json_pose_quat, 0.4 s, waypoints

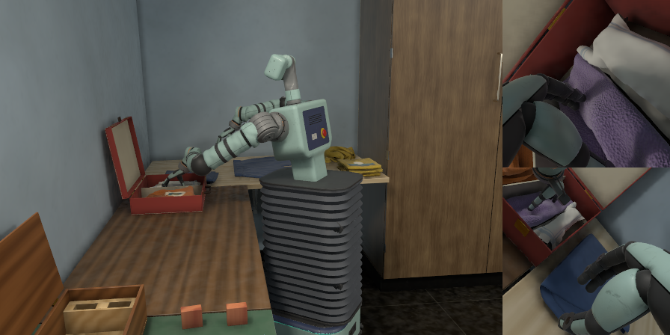R 504 -89 183, -1 1 -100, 78 63 0, 36, tips 13 15 105, 17 64 106, 3 64 105. L 612 204 22, 2 1 -100, -81 -58 -2, 81, tips 12 10 103, 18 -89 104, 3 -90 105. Base. Camera -837 1814 625, 51 -83 -23, -85 -52 -3
{"right": {"position": [0.504, -0.089, 0.183], "rotation": [0.007, -0.429, -0.903, -0.001], "gripper": 0.036, "thumb": [0.013, 0.015, 0.105], "index": [0.017, 0.064, 0.106], "middle": [0.003, 0.064, 0.105]}, "left": {"position": [0.612, 0.204, 0.022], "rotation": [0.011, -0.889, 0.457, -0.006], "gripper": 0.081, "thumb": [0.012, 0.010, 0.103], "index": [0.018, -0.089, 0.104], "middle": [0.003, -0.090, 0.105]}, "base": [0.000, 0.000, 0.000]}

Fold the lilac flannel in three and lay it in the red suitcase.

{"right": {"position": [0.504, -0.090, 0.183], "gripper": 0.037, "middle": [0.004, 0.064, 0.105]}, "left": {"position": [0.619, 0.193, 0.023], "rotation": [0.010, -0.891, 0.453, -0.005], "thumb": [0.013, 0.011, 0.104], "index": [0.017, -0.090, 0.105]}}
